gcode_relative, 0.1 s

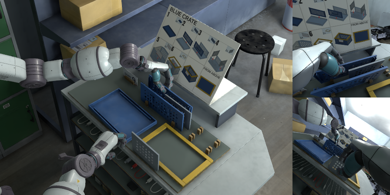R 522 -231 164, 46 21 -86, 79 34 50, 28, tips 21 34 153, 30 82 155, 6 82 155. L 897 -14 127, 9 -41 -91, -98 -20 -1, 1, tips 22 -48 153, 30 -69 152, 6 -69 153. Base. Camera 150 -1083 1361, 37 61 -70, 86 -52 0

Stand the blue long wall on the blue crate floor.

T1 G91 G1 X0.0 Y0.0 Z0.0 A0.0 B0.0 C0.0 S27.4
T2 G91 G1 X1.4 Y0.1 Z15.5 A-0.2 B0.1 C0.2 S0.0
